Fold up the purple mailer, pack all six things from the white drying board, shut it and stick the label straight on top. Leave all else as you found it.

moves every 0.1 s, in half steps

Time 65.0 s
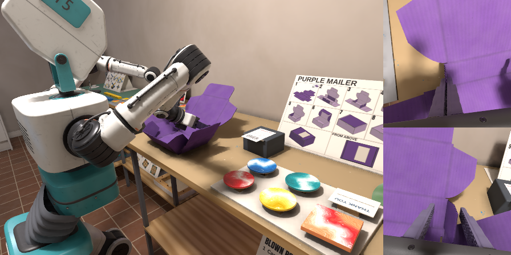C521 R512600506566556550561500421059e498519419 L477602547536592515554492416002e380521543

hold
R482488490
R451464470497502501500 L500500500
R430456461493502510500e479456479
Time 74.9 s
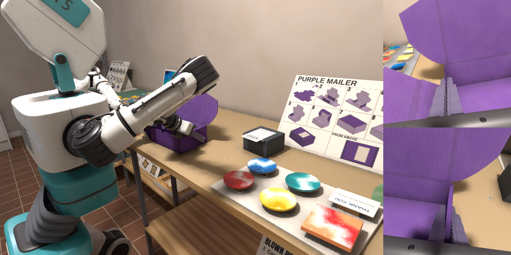C521 R504610502556564552568500426009e504527416 L469603541569543558564500423003e377538551

R500514508506498495500e501510511
R500520508506498495504e502516515
R501526509508498494500e503522518
R501530509
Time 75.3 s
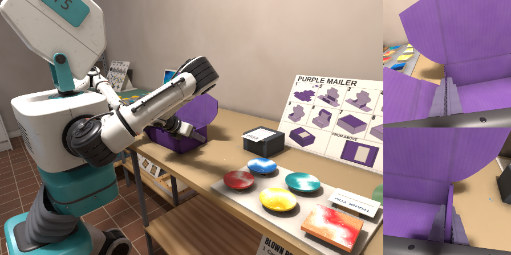C521 R504610502558561553568500426010e504527418 L469603541569543558564500423003e377538551

R500532508506498495500
hold
hold
R500528508
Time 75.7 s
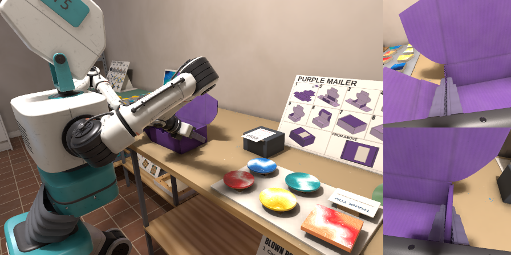C521 R504610503558561553568500426009e504527418 L469603541569543558564500423003e377538551

R502516507
R502504507
R501500509
hold
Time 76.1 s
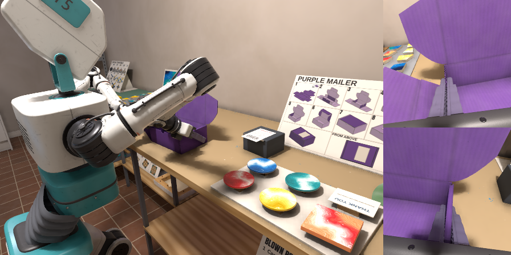C521 R504610503559561553568500426009e504527418 L469603541570543558564500423003e377538551

R500500508
hold
L507502490498506499532
hold
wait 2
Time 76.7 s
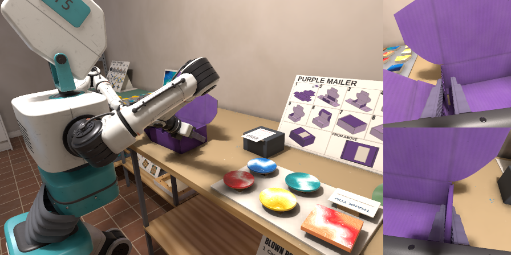C521 R504610503558561554568500427009e504527418 L470603540571543556562500422030e377538551

hold
hold
L499498502497500503500
L496478501486494517500
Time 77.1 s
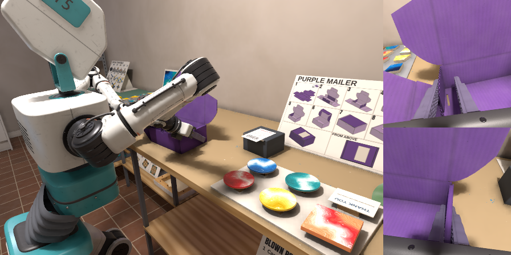C521 R504610503558560555569500427009e504527417 L469602540569547555562499422035e376538551

L489456501474490530500
L477440507465492531500
L464432522460496527500
L452426539459500518500
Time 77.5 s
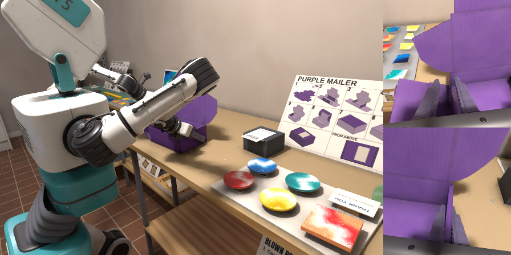C521 R504610503558560555569500427009e504527417 L463588544554572542567493426035e364526549

L443428553458502508500
L435448568455504503500
L430472576455508503500e412544500
L431500581455510503500
